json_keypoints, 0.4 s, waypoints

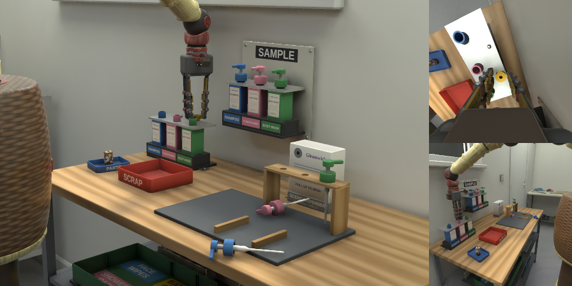R 743 387 156, 0 0 -100, 100 -6 0, 35. Base. Camera -69 -1326 517, 44 87 -23, 89 -45 1
{"arm": {"points": [742.9, 387.6, 276.1, 715.1, 389.0, 156.1, 770.0, 385.7, 156.0]}, "base": [0.0, 0.0, 0.000]}

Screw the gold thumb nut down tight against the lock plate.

{"arm": {"points": [742.2, 387.3, 275.5, 724.9, 387.0, 155.4, 760.9, 388.4, 155.6]}, "base": [-0.1, 0.0, 0.000]}
